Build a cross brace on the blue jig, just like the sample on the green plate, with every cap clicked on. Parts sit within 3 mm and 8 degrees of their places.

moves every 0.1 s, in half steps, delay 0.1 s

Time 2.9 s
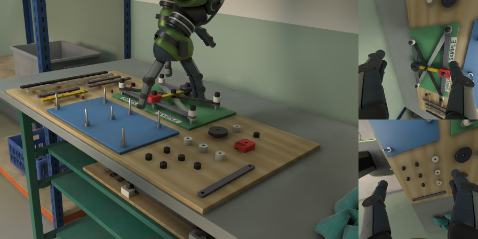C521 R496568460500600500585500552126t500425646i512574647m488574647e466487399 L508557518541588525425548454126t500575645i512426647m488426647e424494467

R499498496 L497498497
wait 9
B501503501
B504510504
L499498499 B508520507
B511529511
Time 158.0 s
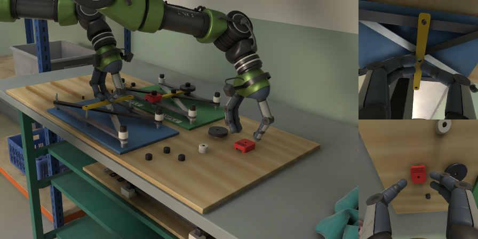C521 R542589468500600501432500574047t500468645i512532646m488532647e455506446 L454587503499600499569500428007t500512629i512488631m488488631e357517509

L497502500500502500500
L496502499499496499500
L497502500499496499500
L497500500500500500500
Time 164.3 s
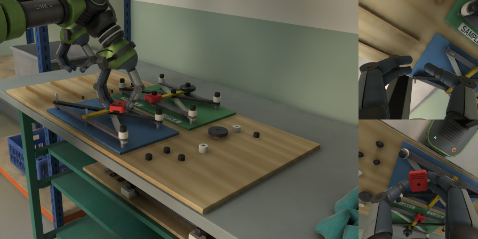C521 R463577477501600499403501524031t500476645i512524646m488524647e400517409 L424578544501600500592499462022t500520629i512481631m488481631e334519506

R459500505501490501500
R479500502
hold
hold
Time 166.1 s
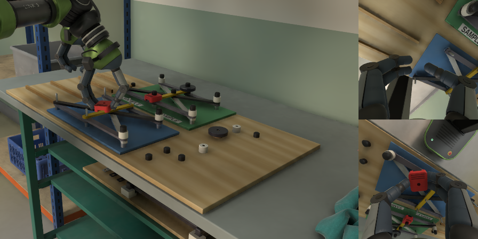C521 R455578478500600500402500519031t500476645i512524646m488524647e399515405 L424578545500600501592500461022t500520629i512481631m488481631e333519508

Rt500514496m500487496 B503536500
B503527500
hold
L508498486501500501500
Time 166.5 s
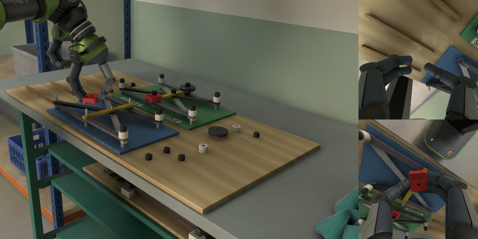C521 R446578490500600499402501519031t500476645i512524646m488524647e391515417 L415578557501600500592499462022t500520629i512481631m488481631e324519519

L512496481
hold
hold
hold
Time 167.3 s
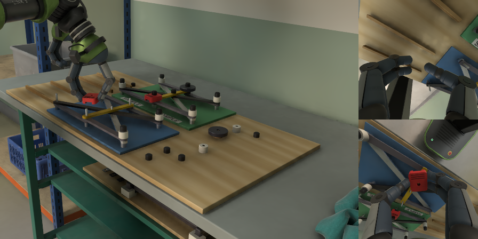C521 R445578491500600499402500519031t500476645i512524646m488524646e390515417 L414578558501600500592499462022t500520629i512481631m488481631e324519519

hold
hold
R494500500500506500500
R493502502500516500500
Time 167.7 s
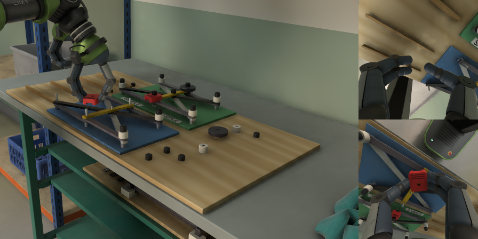C521 R446578490500600500402500519031t500476645i512524646m488524646e390515417 L415578557500600500592500462022t500520629i512481631m488481631e324519519

R490504502500528500500
R489506500500540500500
R486510497501550501500
R484510499501558501500
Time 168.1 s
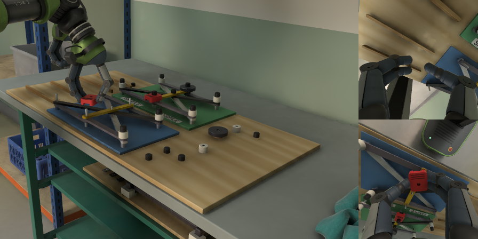C521 R445579490500600500406500533031t500476645i512524646m488524646e392516418 L415578557501600500592500462022t500520629i512481631m488481631e324519519

R484510499501558501500
R486508500500552500500
R487508499499538501500
R490504499499526501500
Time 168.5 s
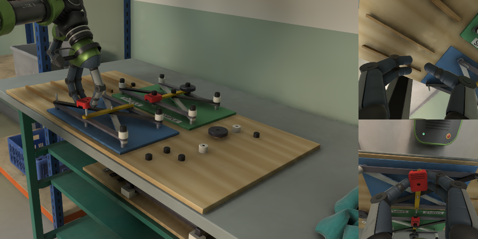C521 R442581490500600501423499564031t500476645i512524646m488524646e394517422 L415578557500600500592500462022t500520629i512481631m488481631e324519519

R494502500500514500500
hold
R499500499500502500500
hold
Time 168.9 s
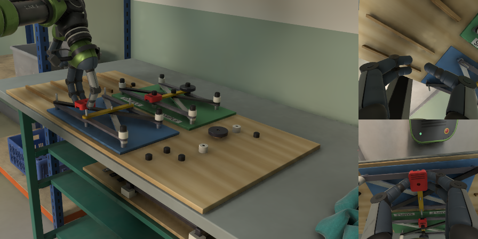C521 R441582490500600501431499573031t500476645i512524646m488524646e395517424 L415578557500600500592500462022t500520629i512481631m488481631e324519519

hold
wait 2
R497500497501500499500
R497502497
R496504496503502497500
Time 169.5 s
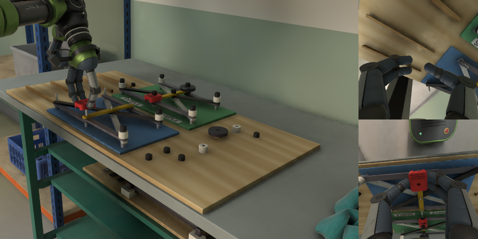C521 R441582490500600501432499573031t500476645i512524646m488524646e395517424 L415578557500600500592500462022t500520629i512481631m488481631e324519519

R497508497
R499508499
R500508500
R499506499
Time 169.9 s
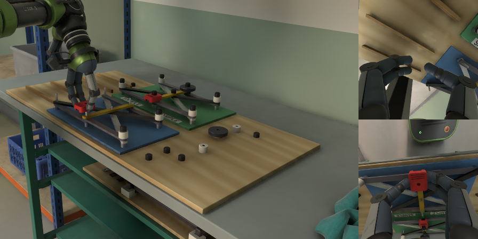C521 R441583490501600502432499574031t500476645i512524646m488524646e395517423 L415578557500600500592500462022t500520629i512481631m488481631e324519519

R500506497
hold
R499502499
hold
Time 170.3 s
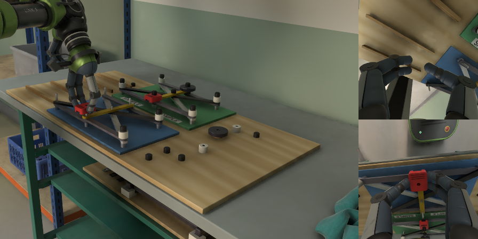C521 R441584490501600502432499574031t500476645i512524646m488524646e395517424 L415578557500600500592500462022t500520629i512481631m488481631e324519519

R496502501
hold
R497500497
R499500496
R499504496
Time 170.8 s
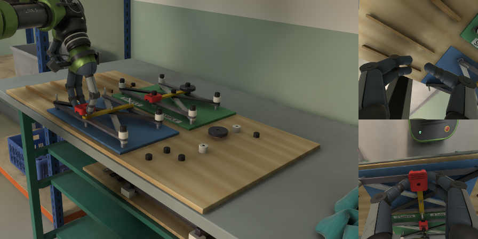C521 R441585490501600502432499574031t500476645i512524646m488524646e395517424 L415578557500600500592500462022t500520629i512481631m488481631e324519519

R499506499
R500508500
R500508500
R499508499
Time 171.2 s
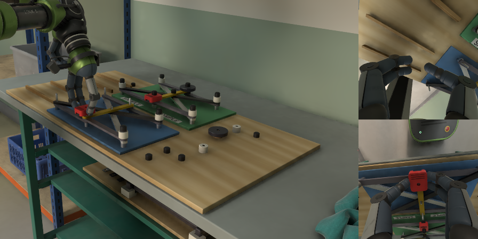C521 R441586490501600502432499574031t500476645i512524646m488524646e395517424 L415578557500600500592500462022t500520629i512481631m488481631e324519519

R499508499
R497508497
R499508499
R499506499
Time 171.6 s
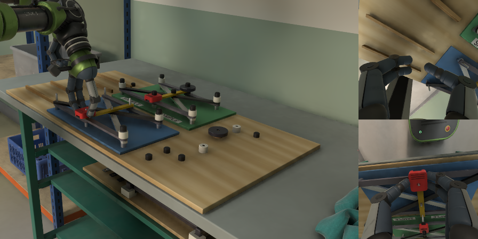C521 R441588490501600502432499574031t500476645i512524646m488524646e395517424 L415578557500600500592500462022t500520629i512481631m488481631e324519519

R499506499
hold
R499500499
hold
R499500499
hold
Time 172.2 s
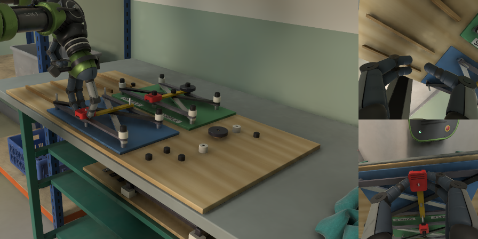C521 R441588490501600502432499574030t500476645i512523646m488524646e395517424 L415578557501600500592500462022t500520629i512481631m488481631e324519519

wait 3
R499502499
R497504497
R497506497
hold
hold
R499500499
R499496499
hold
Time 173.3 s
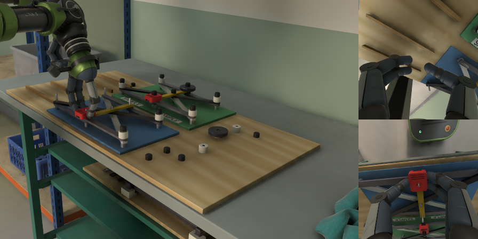C521 R441588490501600502432499574030t500476645i512523646m488523646e395517424 L415578557500600500592500462022t500520629i512481631m488481631e324519519

R497498500
hold
R496502499
hold
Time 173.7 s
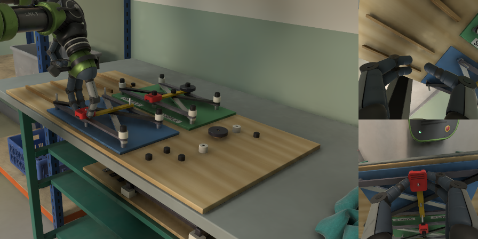C521 R441588490501600502432499574030t500476645i512523646m488523646e395517424 L415578557500600500592500462022t500520629i512481631m488481631e324519519

R499504499
R499504499
R499506499
hold
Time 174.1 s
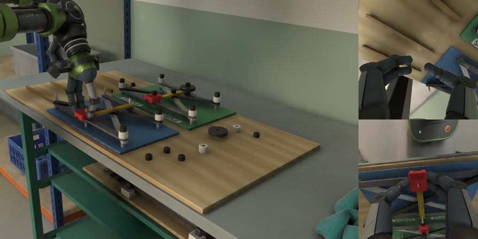C521 R441589490501600502432499574030t500476645i512523646m488523646e395517424 L415578557500600500592500462022t500520629i512481631m488481631e324519519

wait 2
Rt500507498i500494498m500494498
Rt500501500i500499500m500499500
Rt500498500i500501500m500501500
Rt500497500i500503500m500503500
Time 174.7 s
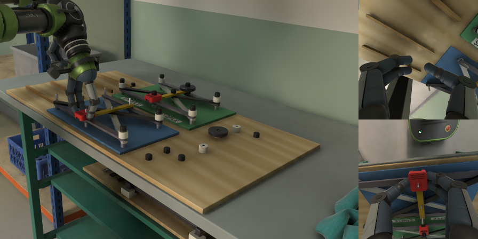C521 R441589490501600502432499574031t500475645i512524646m488524646e395517424 L415578557500600500592500462022t500520629i512481631m488481631e324519519

Rt500497500i500504500m500504500
Rt500494500i500506500m500506500
hold
hold
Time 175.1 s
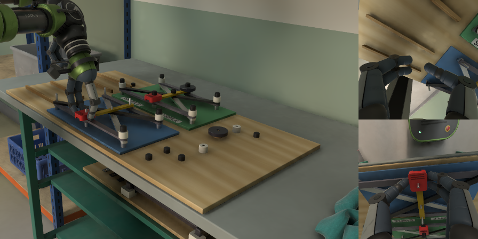C521 R441589490501600502432499574040t500471645i512528646m488528646e395517424 L415578557500600500592500462022t500520629i512481631m488481631e324519519

hold
hold
R499492499
R499480499
R508464489500504500500
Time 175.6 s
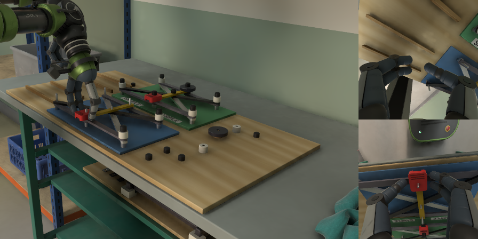C521 R441589490501600502432499574046t500468645i512531646m488531646e395517424 L415578557500600500592500462022t500520629i512481631m488481631e324519519

R522452474500510500500
R545452454500522500500
R567460434499532501500
R584472420497542500500
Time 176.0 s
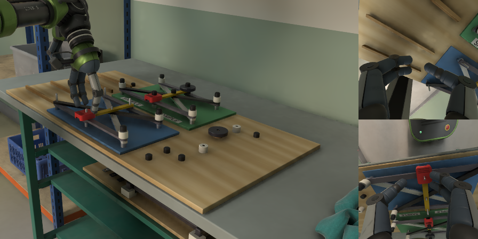C521 R445581486501600502437499578047t500467645i512531646m488531646e393517423 L415578557501600500592500462022t500520629i512481631m488481631e324519519

R594484410497546500500
R598492405499548499500
R599498404499548499500
R598506405497548500500
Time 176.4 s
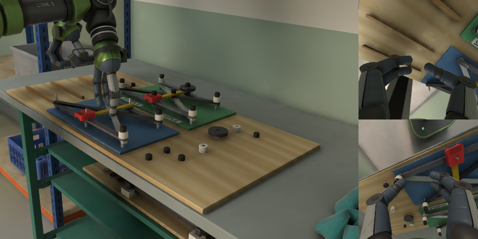C521 R459578473500600502457499590047t500467645i512531646m488531646e390518429 L415578557501600500592500462022t500520629i512481631m488481631e324519519

R595516408497546500500
R582530418497540500500
R564544437497532497500
R540550458497520497500
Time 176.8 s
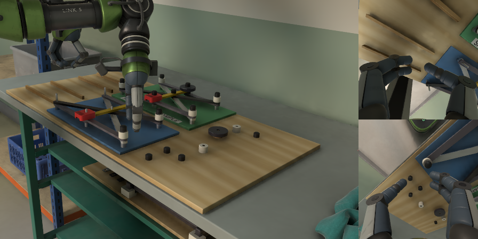C521 R476580457499600501485498599047t500467645i512531646m488531646e397519438 L415578557501600500592500462022t500520629i512481631m488481631e324519519

R520546480
R506534491499504499500
hold
hold
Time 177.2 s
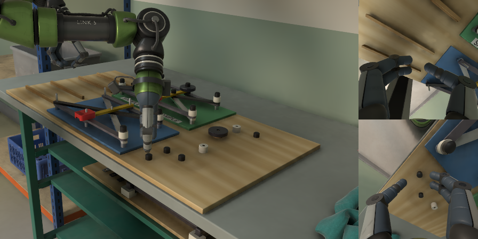C521 R484589450500600500497500600047t500467645i512531646m488531646e402519440 L415578557500600500592500462022t500520629i512481631m488481631e324519519

hold
hold
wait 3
R499504501t500508500i500492500m500492500
R499512501t500512500i500488500m500488500
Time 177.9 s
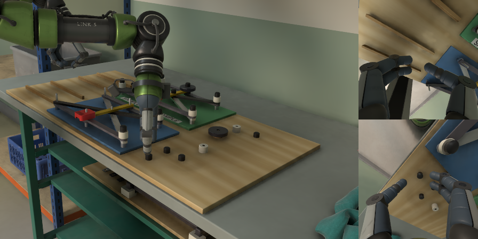C521 R484590449500600500497500600047t500467645i512531646m488531646e403519440 L415578557500600500592500462022t500520629i512481631m488481631e324519519

R501520501t500511500i500489500m500489500
R501526501t500504499i500497499m500497499
R501526501t500502500i500498500m500498500
R500526500t500503499i500498499m500498499
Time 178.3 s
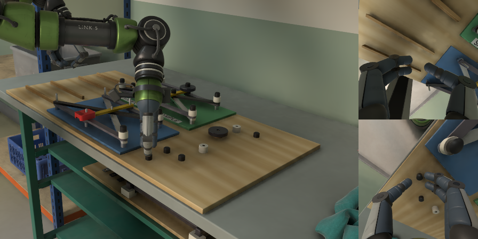C521 R484593450500600500497500600025t500479645i512521646m488521646e404519440 L415578557500600500592500462022t500520629i512481631m488481631e324519519

R500520500500500500500t500509498i500493499m500493499
R499516499t500501500i500500501m500500501
Rt500504499i500497500m500496500
Rt500496502i500501501m500501501
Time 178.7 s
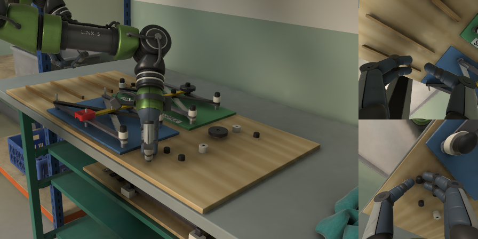C521 R485597450500600500497500600016t500484644i512517646m488517646e405519441 L415578557500600500592500462022t500520629i512481631m488481631e324519519

hold
Rm500502501
hold
Rt500503500i500496500m500497500
Rt500504500i500495500m500495500
hold
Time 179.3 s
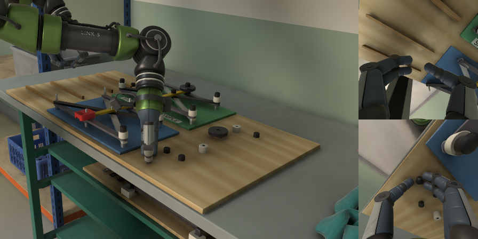C521 R484597450500600500498500600017t500483645i512516647m488517647e405519441 L415578557500600500592500462022t500520629i512481631m488481631e324519519

Rt500504500i500495500m500495500
Rt500504500i500495500m500495500
Rt500504500i500495500m500495500
Rt500501500i500499500m500499500
Rt500506497i500496498m500496498
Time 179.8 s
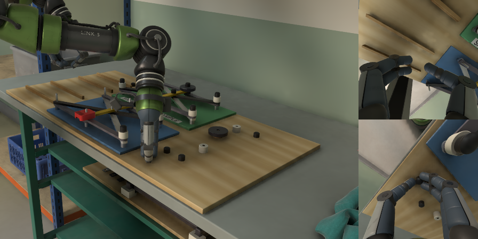C521 R485597450500600500498500600008t500486646i512511647m488511647e405519441 L415578557500600500592500462022t500520629i512481631m488481631e324519519

Rt500511495i500492496m500492496
Rt500515493i500489495m500489495
hold
hold
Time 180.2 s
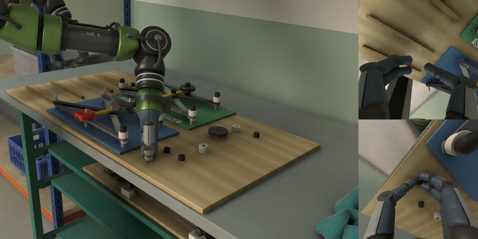C521 R485598450500600500497500600004t500489644i512510646m488510646e405519441 L415578557500600500592500462022t500520629i512481631m488481631e324519519

R497498500t500512495
R497486500
R497470500
R493444504500496500500
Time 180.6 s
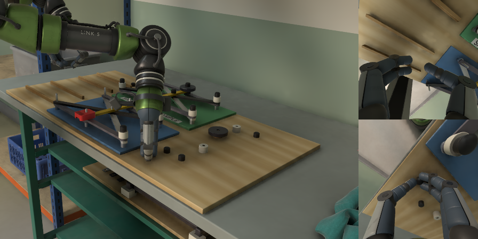C521 R484596450500600500498500600004t500489644i512510646m488510646e405519441 L415578557500600500592500462022t500520629i512481631m488481631e324519519

R485426513500492500500
R462418536501478501500
R437424559503466500500
R415442579503452500500
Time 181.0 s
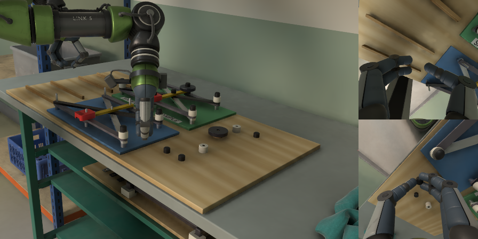C521 R482585453500600500492500600004t500489644i512510646m488510646e400519439 L415578557500600500592500462022t500520629i512481631m488481631e324519519

R404464590504444501500
R398482596506440503500
R397494600504440504500
R398498599504440504500
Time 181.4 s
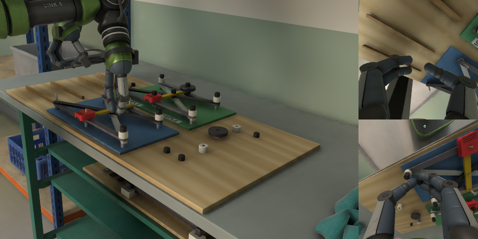C521 R463577471499600502456498590004t500489644i512510646m488510646e390518431 L415578557500600500592500462022t500520629i512481631m488481631e324519519

R401502596504442504500
R411506583506448503500
R426512567504458504500
R454522542504474504500
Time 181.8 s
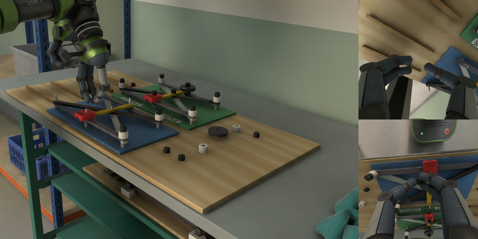C521 R447578487497600503428496570004t500489644i512510646m488510646e392517424 L415578557500600500592500462022t500520629i512481631m488481631e324519519

R479530519
R494524506
R497512500
hold
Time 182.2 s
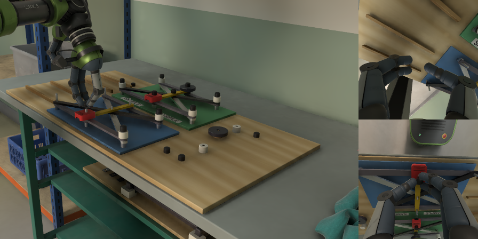C521 R443582491495600503423494564004t500489644i512510646m488510646e393517423 L415578557500600500592500462022t500520629i512481631m488481631e324519519

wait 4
R499500499
R499502496
R499504496
R499506496
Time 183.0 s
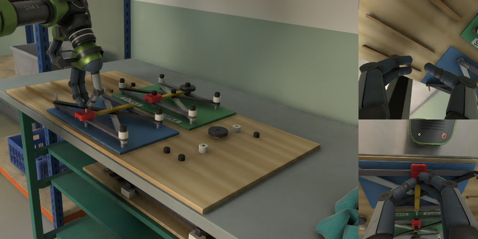C521 R442582491495600504423494564004t500489644i512510646m488510646e393517423 L415578557500600500592500462022t500520629i512481631m488481631e324519519

R499506499
R500506497
hold
R499502499
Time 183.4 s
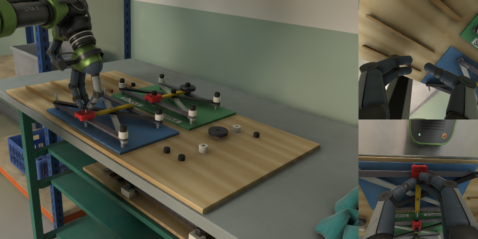C521 R442583491495600504423494564004t500489644i512510646m488510646e393517423 L415578557500600500592500462022t500520629i512481631m488481631e324519519

R497500500t500511495i500489495m500489495
R496500501
R497500500
R497500497
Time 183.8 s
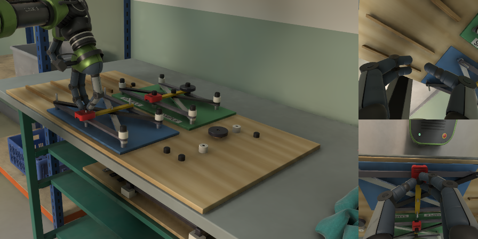C521 R442584491495600504423494564004t500489644i512510646m488510646e393517423 L415578557500600500592500462022t500520629i512481631m488481631e324519519

R497502497
R499502499
hold
R500500500
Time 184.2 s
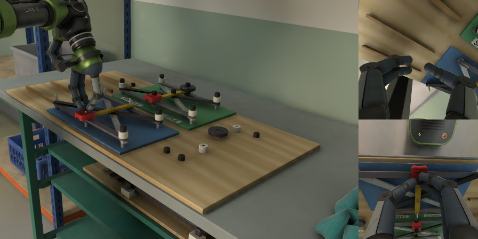C521 R442584491495600504423494564004t500488644i512510646m488510646e393517423 L415578557500600500592500462022t500520629i512481631m488481631e324519519

R499500499
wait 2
R499500499t500506498i500494498m500495498
Rt500499500i500499500m500499500
Rt500499500i500502500m500502500
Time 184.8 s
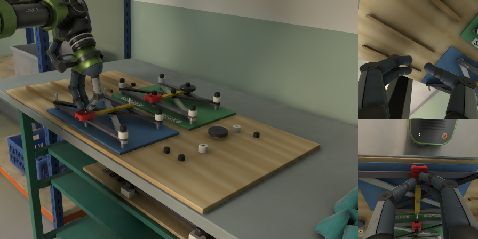C521 R442585491495600504423494564005t500488645i512510646m488510646e393517423 L415578557500600500592500462022t500520629i512481631m488481631e324519519

Rt500498500i500503500m500503500
Rt500497500i500504500m500504500
Rt500495500i500506500m500506500
Ri500506500m500506500
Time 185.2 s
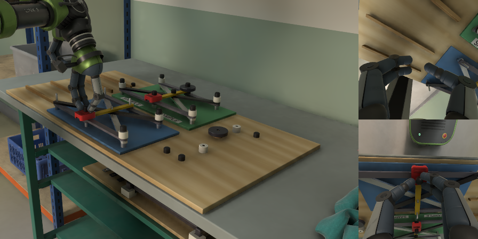C521 R442585491495600504423494564012t500485645i512514646m488514646e393517423 L415578557500600500592500462022t500520629i512481631m488481631e324519519

Ri500504500m500504500
hold
hold
R499496499497500497500
R499492499496500493500t500499500
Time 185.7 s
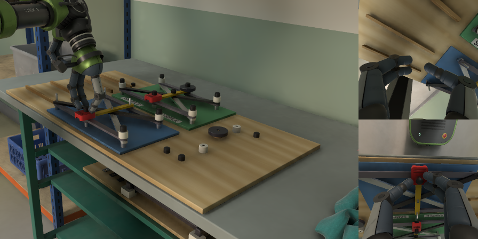C521 R442585491495600504423494564020t500481645i512518646m488518646e393517423 L415578557500600500592500462022t500520629i512481631m488481631e324519519

R497488500493500490500
R497486500494500492500
R497484500
R499486499
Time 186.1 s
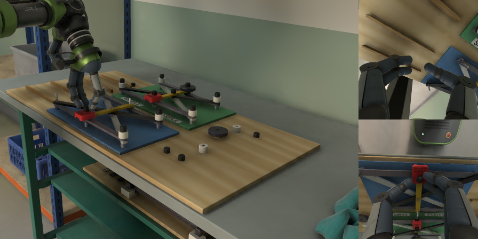C521 R442583491500600500423499564021t500480645i512518646m488518646e394517423 L415578557500600500592500462022t500520629i512481631m488481631e324519519

R503488494
R506492491
R507496490
R507498490
